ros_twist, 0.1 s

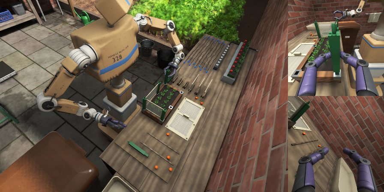R 363 -343 235, 97 25 0, 16 -60 78, 38, tips 0 -28 146, 0 27 147. L 337 277 180, 4 -96 -27, -100 -4 -1, 15, tips 0 16 145, 0 -16 145. Base. Camera 675 -620 1073, -33 52 -79, 82 58 4

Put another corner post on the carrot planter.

right_twist: {linear: {x: 0.000, y: 0.000, z: 0.000}, angular: {x: 0.00, y: 0.00, z: 0.00}}
right_gripper: {position: 0.038}
right_thumb: {thumb_x: 0.000, thumb_y: 0.000, thumb_z: 0.000}
right_index: {index_x: 0.000, index_y: 0.000, index_z: 0.000}
left_twist: {linear: {x: 0.001, y: -0.003, z: -0.024}, angular: {x: 0.00, y: 0.00, z: 0.00}}
left_gripper: {position: 0.000}
left_thumb: {thumb_x: 0.000, thumb_y: 0.000, thumb_z: 0.000}
left_index: {index_x: 0.000, index_y: 0.000, index_z: 0.000}
cmd_vel: {linear: {x: 0.000, y: 0.000}, angular: {z: 0.00}}
